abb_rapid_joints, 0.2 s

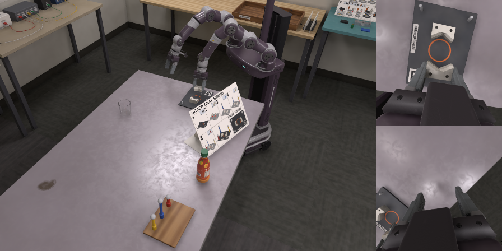R joints 1 41 15 74 0 30 0, 624 -196 141, 34 0 -94, -2 -100 0, 74. L joints -29 57 -13 106 -40 29 101, 498 21 69, 26 21 -94, 61 -80 -1, 55. Torso joints 646. Base. Camera 1452 1577 1341, -36 -65 -67, -88 48 1
T_ROB_R: MoveAbsJ [0.6,40.9,15.0,74.2,0.0,29.7,0.4], vmax, fine, tool0;
T_ROB_R: g_MoveTo 74.3;
T_ROB_L: MoveAbsJ [-29.4,56.8,-13.3,106.0,-39.5,28.9,101.3], vmax, fine, tool0;
T_ROB_L: g_MoveTo 55.1;
Set_torso [645.9];
Set_base [0.0,0.0,0.0];

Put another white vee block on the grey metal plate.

T_ROB_R: MoveAbsJ [0.5,40.8,15.1,74.2,-0.4,29.5,0.7], vmax, fine, tool0;
T_ROB_L: MoveAbsJ [-29.4,57.0,-13.1,106.1,-39.8,28.3,101.6], vmax, fine, tool0;
T_ROB_L: g_MoveTo 45.2;
Set_base [0.1,-0.2,0.0];
